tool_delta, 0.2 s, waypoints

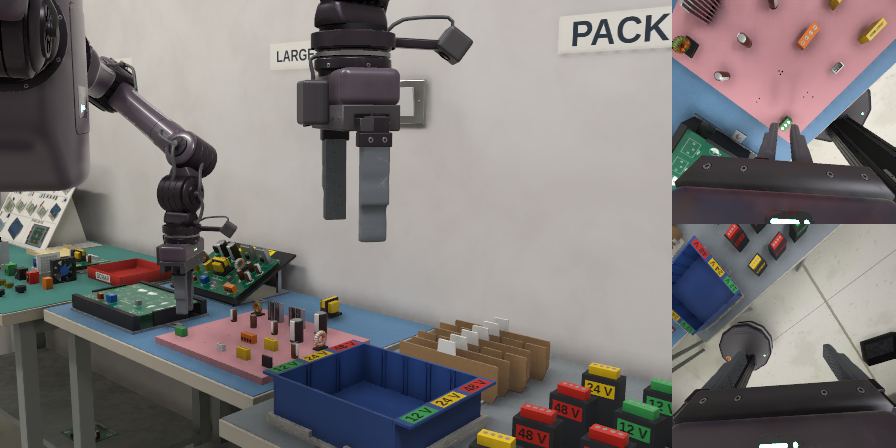R 14 87 597, 0 100 0, 24 0 -97, 110. L -279 353 1260, 0 100 0, -14 0 -99, 17. Base. Camera 409, 0 16 99, 100 0 0

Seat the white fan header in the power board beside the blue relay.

R500500500500500500500 L546537500500500536500 B500500500
